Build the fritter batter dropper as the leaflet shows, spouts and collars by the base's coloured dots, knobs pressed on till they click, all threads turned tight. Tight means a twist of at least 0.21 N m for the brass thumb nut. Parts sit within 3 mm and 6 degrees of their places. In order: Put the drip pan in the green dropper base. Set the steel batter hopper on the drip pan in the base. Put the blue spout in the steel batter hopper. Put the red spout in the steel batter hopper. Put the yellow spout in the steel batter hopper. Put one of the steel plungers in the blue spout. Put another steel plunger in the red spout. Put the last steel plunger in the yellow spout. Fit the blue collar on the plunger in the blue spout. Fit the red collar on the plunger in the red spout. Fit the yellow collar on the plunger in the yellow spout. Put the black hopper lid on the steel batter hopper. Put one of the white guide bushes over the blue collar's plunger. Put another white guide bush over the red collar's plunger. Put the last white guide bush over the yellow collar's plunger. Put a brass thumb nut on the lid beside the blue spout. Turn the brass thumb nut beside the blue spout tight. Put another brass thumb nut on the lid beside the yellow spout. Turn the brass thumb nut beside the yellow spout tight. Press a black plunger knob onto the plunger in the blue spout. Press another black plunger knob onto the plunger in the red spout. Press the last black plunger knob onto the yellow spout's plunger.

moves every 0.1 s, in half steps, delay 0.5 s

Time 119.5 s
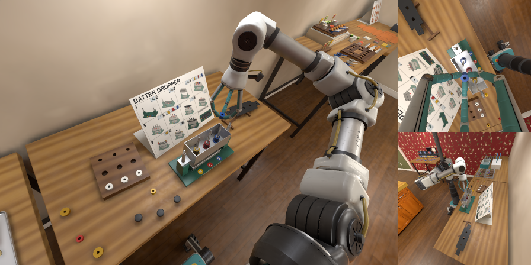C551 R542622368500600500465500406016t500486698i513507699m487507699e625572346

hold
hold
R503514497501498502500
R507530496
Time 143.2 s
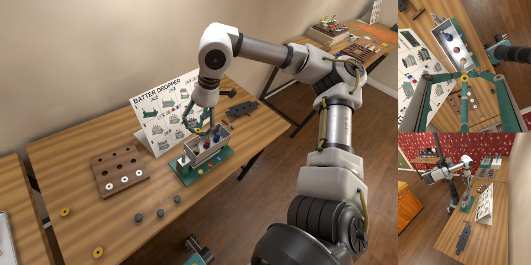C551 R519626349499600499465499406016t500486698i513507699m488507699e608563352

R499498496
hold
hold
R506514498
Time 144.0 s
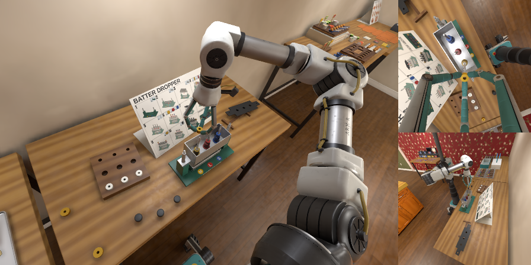C551 R520626350500600500465500406016t500486698i513507699m488507699e608563352

R501526496
R501514496
Rm510495497
R499500498
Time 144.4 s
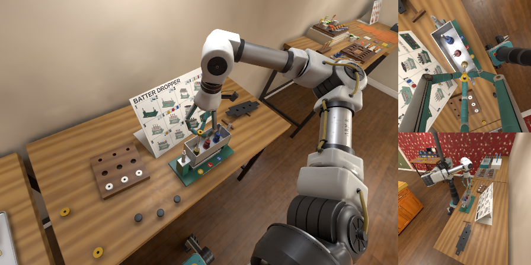C551 R521631350500600500465500406016t500486698i513507699m488507699e610565352

hold
hold
R499524496
R499550496
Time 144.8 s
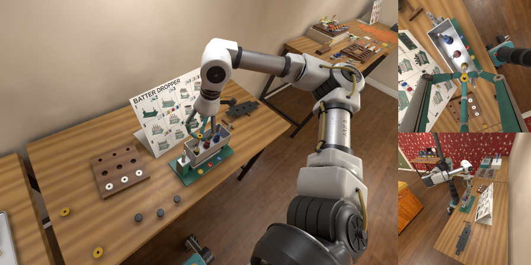C551 R522636350500600500465500406016t500485698i512507699m487506699e610567352

R501572498e507522502
R501576498
R501564496
R499548496
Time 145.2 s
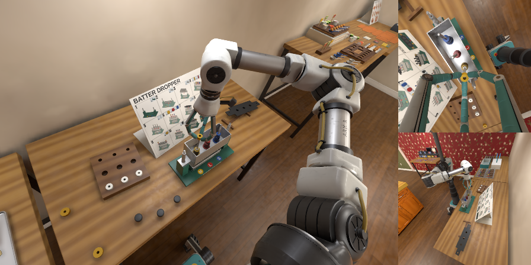C551 R522636351500600500465500406016t500486698i512507699m488507699e610568352

R499526496
hold
hold
hold
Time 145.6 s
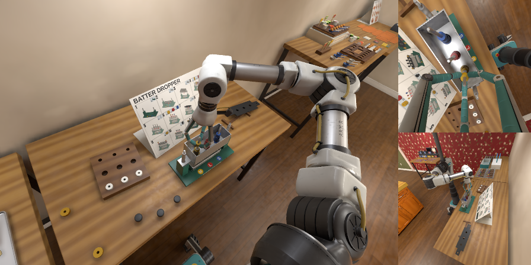C551 R522649351500600500465500406016t500486698i512507699m488507699e610571353

Rt500503499i496497498m505497498
Rt500501500i500501500m501500500
Rt500499500i501501500m499501500
Rt500499500i502501500m499501500
Rt500498500i502501500m498501500
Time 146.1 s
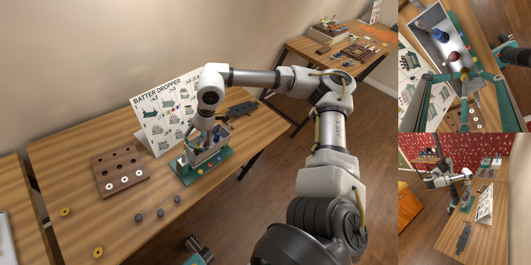C551 R522654351500600500465500406016t500485698i512507699m487507699e610573354

Rt500497500i504502501m498501500
R499496498i505503501
Rt500500499
Rt500501500i505503501
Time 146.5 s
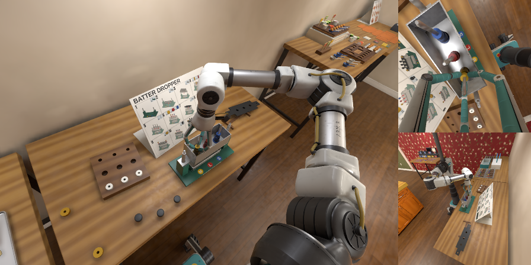C551 R522654351500600500465500406018t500484699i513507699m486508700e610573354

Rt500501500i505503501
hold
R501496496i505503501
R501482496
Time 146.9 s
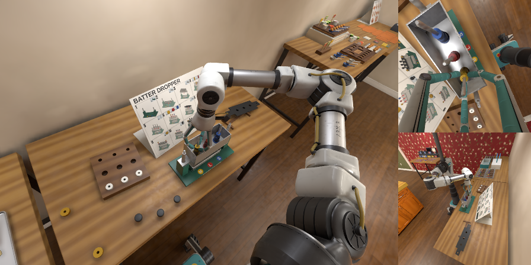C551 R522654351500600500465500406022t500481699i513508699m484509700e610573354

R501460496
R499434496
R499412496t500499501i500499500m499501500
R499404496t500498501i499499500e506470490
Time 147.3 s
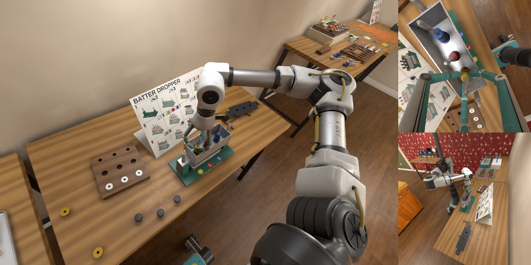C551 R522654351500600500465500406023t500482699i515509699m484509700e610573354

R499410496m499501500e504470491
R499434496m499501500
R499464498t500499500
R499486498
